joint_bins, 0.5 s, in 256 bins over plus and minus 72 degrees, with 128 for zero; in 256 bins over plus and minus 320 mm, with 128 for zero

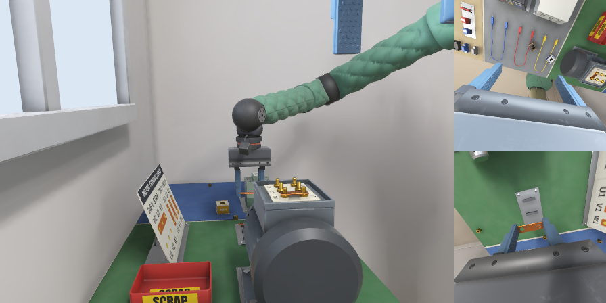R joints 50 54 -68 105 65 -84 -39, 711 -317 130, 0 0 -100, 100 -7 0, 49. L joints 81 60 -76 110 88 -97 48, 733 349 432, 0 0 -100, 0 -100 0, 110. Torso joints 870. Base. Camera 861 558 389, -10 -98 -16, -99 11 -3

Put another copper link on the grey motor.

136 122 131 138 133 113 141 96 128 128 128 128 128 128 128 255 128 128 128 128
